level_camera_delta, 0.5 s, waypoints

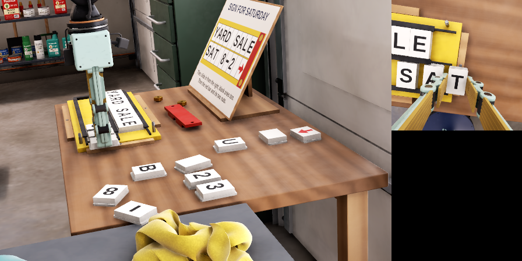R -254 414 1336, 0 100 0, 25 0 -97, 43. Camera 456, -3 30 95, 100 9 0

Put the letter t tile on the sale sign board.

R486503554500500500490
